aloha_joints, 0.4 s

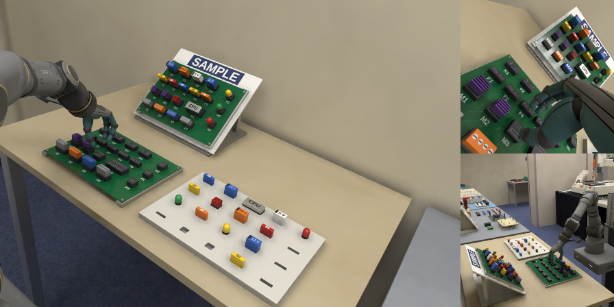R joints -27 15 7 98 -35 40 52, 500 231 51, 1 -3 -100, 100 4 1, 32, tips 12 16 104, 20 61 105, 5 61 106. Torso joints 427. Base. Camera -52 -471 581, 74 43 -52, 57 -81 14
[-0.472, 0.262, 0.126, 1.711, -0.607, 0.695, 0.908, 0.40, 0.012, 0.016, 0.104, 0.020, 0.061, 0.105, 0.005, 0.061, 0.106, 0.427, 0.000, 0.000, 0.000]

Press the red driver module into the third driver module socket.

[-0.200, 0.135, 0.076, 1.851, -0.338, 0.546, 0.479, 0.48, 0.012, 0.013, 0.104, 0.020, 0.064, 0.105, 0.005, 0.066, 0.105, 0.427, 0.000, 0.000, 0.000]
